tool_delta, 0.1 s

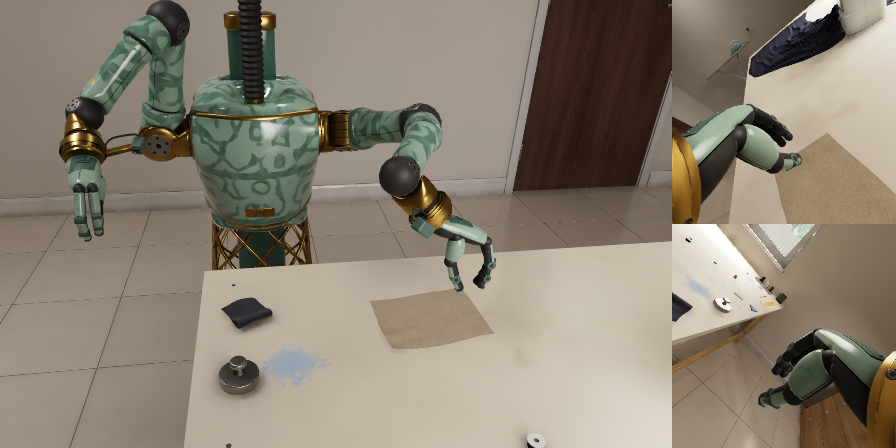R -344 382 683, 8 94 -34, 23 -34 -91, 25, tips 11 4 105, 17 36 99, 3 46 105. L 209 447 667, 11 98 -16, -96 7 -26, 21, tips 12 -23 105, 18 -56 105, 3 -57 105. Camera 505, 1 47 88, 100 -2 0

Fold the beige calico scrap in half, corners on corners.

R500500500500500500501t500500500i500500500m500500500 L499500506499496500501t500500500i500500500m500500500
